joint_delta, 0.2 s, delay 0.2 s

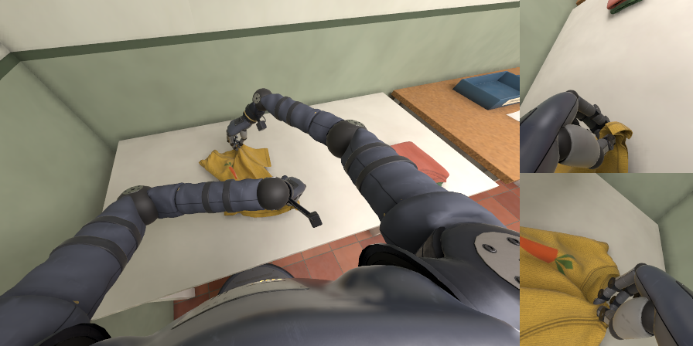R joints 70 16 -75 49 101 -64 -61, 642 -48 56, 0 -1 -100, 10 99 -1, 0, tips 18 49 121, 26 58 126, 4 54 124, -13 52 121, -28 54 109. L joints 57 2 -89 110 30 -77 53, 337 -175 68, -1 0 -100, -61 79 0, 0, tips 16 -47 121, 19 -62 126, 4 -58 124, -13 -55 121, -28 -57 110. Torso joints 697. Base. Head -13 55. Camera 120 -16 597, 55 -13 -82, -23 -97 0

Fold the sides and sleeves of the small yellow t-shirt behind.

R518539506555493490550500t501523487i494480492m500494497r500499500l500500500 L528491517513533481499500t503478488i500521492m500505498r500500500l500500500 T501
